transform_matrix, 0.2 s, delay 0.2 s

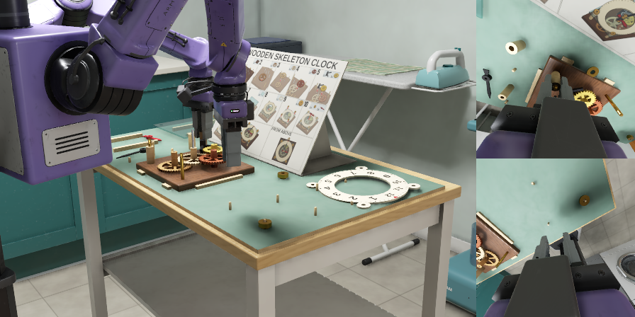R 360 -239 132, 0 0 -100, -56 -83 0, 30. L 592 93 78, 0 0 -100, 8 -100 0, 19. Base. Camera -486 -1072 501, 69 66 -30, 69 -73 -2
right matrix: 0.830 -0.558 0.004 0.360 -0.558 -0.830 -0.001 -0.239 0.004 -0.001 -1.000 0.132; gripper: 0.030
left matrix: 0.997 0.077 0.001 0.592 0.077 -0.997 0.003 0.093 0.002 -0.003 -1.000 0.078; gripper: 0.019
base: 0.000 0.000 0.000

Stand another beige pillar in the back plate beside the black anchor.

right matrix: 0.830 -0.558 0.003 0.359 -0.558 -0.830 -0.002 -0.239 0.004 -0.001 -1.000 0.132
left matrix: 0.997 0.078 -0.003 0.592 0.078 -0.997 0.010 0.093 -0.002 -0.010 -1.000 0.067; gripper: 0.034
